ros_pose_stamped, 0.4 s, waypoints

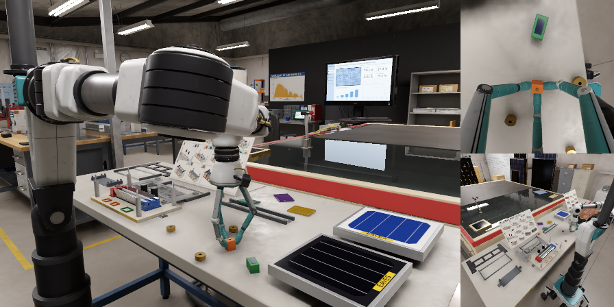R 335 -334 24, 0 0 -100, -81 59 0, 16, tips 0 -17 198, 13 9 199, -8 5 197. Base. Camera -93 -925 374, 59 79 -18, 80 -60 -2
pose: {position: {x: 0.3355, y: -0.3338, z: 0.0238}, orientation: {x: -0.451, y: 0.892, z: -0.002, w: 0.000}}
gripper: {position: 0.0157}
thumb: {thumb_x: 0.0000, thumb_y: -0.0172, thumb_z: 0.1985}
index: {index_x: 0.0132, index_y: 0.0093, index_z: 0.1991}
middle: {middle_x: -0.0079, middle_y: 0.0049, middle_z: 0.1971}
base: {forward: 0.0000, left: 0.0000, turn_left: 0.000}

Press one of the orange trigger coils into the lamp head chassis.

pose: {position: {x: 0.3386, y: -0.3141, z: 0.0633}, orientation: {x: -0.483, y: 0.876, z: -0.001, w: 0.000}}
gripper: {position: 0.0006}
thumb: {thumb_x: 0.0000, thumb_y: -0.0072, thumb_z: 0.1955}
index: {index_x: 0.0014, index_y: -0.0032, index_z: 0.1937}
middle: {middle_x: -0.0009, middle_y: 0.0015, middle_z: 0.1947}
base: {forward: 0.0000, left: -0.0001, turn_left: 0.000}
